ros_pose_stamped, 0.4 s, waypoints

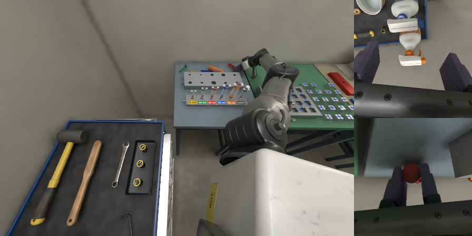R -4 -946 27, 51 -33 -79, 54 84 0, 24. L 378 367 500, 0 0 -100, 0 100 0, 94. Base. Head -71 60. Camera 182 -63 605, 16 -48 -86, -95 -32 0
right_pose: {position: {x: -0.0036, y: -0.9464, z: 0.0274}, orientation: {x: 0.268, y: 0.908, z: -0.090, w: 0.308}}
right_gripper: {position: 0.0239}
left_pose: {position: {x: 0.3779, y: 0.3666, z: 0.4997}, orientation: {x: 0.000, y: 1.000, z: 0.000, w: 0.000}}
left_gripper: {position: 0.0940}
base: {forward: 0.0000, left: 0.0000, turn_left: 0.000}
head: {pan: -1.241, tilt: 1.040}

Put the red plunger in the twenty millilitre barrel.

right_pose: {position: {x: 0.0103, y: -0.9126, z: 0.0666}, orientation: {x: 0.274, y: 0.929, z: -0.072, w: 0.240}}
right_gripper: {position: 0.0180}
left_pose: {position: {x: 0.3778, y: 0.3664, z: 0.4996}, orientation: {x: 0.000, y: 1.000, z: 0.000, w: 0.000}}
base: {forward: -0.0001, left: 0.0000, turn_left: 0.000}
head: {pan: -1.239, tilt: 1.040}
